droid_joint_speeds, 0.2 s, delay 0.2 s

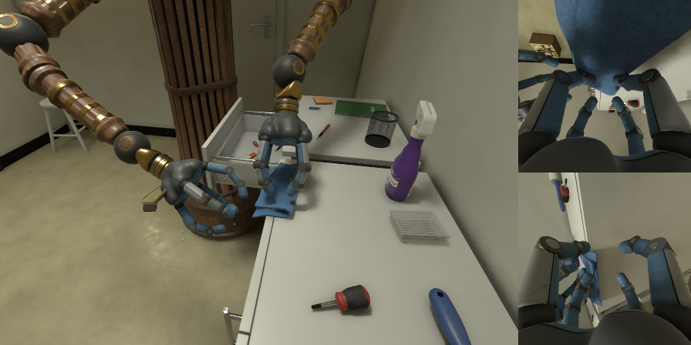R joints 71 66 -120 87 11 6 -85, 785 -323 794, 74 51 -43, -65 41 -64, 77, tips 0 -49 179, 49 0 179, 0 49 179, -48 0 179. L joints 3 85 -121 72 59 -29 10, 827 -203 836, 46 -41 -79, 5 90 -44, 50, tips 0 34 179, 36 0 179, 0 -35 179, -35 0 179. Torso joints 353. Camera 1188 -504 1223, -67 45 -59, 56 83 -1

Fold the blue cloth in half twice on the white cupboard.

[0.01, 0.00, 0.00, 0.01, 0.00, -0.01, 0.00, 0.60, 0.000, 0.000, 0.000, 0.000, 0.000, 0.000, 0.000, 0.000, 0.000, 0.000, 0.000, 0.000, 0.11, 0.10, 0.11, 0.28, -0.17, -0.19, 0.23, 0.56, 0.000, 0.061, -0.003, 0.060, 0.000, -0.001, 0.000, -0.041, 0.000, -0.045, 0.000, 0.000, 0.000]
